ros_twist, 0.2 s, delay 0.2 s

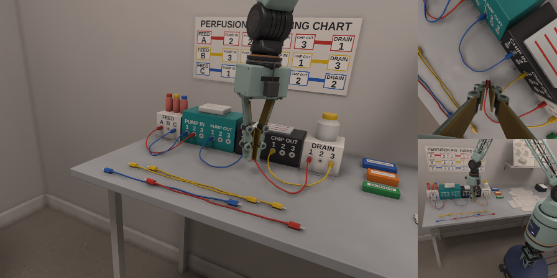R 565 -445 67, 2 1 -100, -67 -74 -2, 11. Base. Camera 358 259 343, 42 -85 -32, -89 -46 6

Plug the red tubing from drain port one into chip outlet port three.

twist: {linear: {x: -0.155, y: -0.108, z: 0.022}, angular: {x: 0.04, y: 0.02, z: -1.42}}
gripper: {position: 0.000}
cmd_vel: {linear: {x: 0.000, y: 0.000}, angular: {z: 0.00}}
